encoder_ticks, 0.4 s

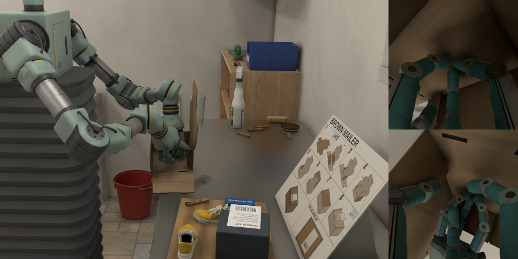R joints 43 34 -69 109 58 -59 -69, 492 -16 929, 39 58 -71, -88 46 -11, 43, tips 0 -28 146, 26 15 146, -26 15 147. L joints 39 17 -49 98 88 -126 3, 470 59 898, 7 -15 -99, 9 98 -15, 10, tips 0 10 145, 12 -7 147, -12 -7 147. Torso joints 498. Base. Camera 533 -1518 1487, 1 95 -30, 100 0 2
2535,2435,1265,3294,2704,1375,1261,43,0,-28,146,26,15,146,-26,15,147,2489,2240,1490,3167,3046,620,2087,10,0,10,145,12,-7,147,-12,-7,147,498,0,0,2048

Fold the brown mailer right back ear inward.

2543,2439,1275,3305,2721,1360,1295,45,0,-32,147,26,16,146,-26,15,146,2479,2238,1492,3156,3032,631,2071,27,0,29,151,19,-12,150,-13,-7,146,498,0,0,2048
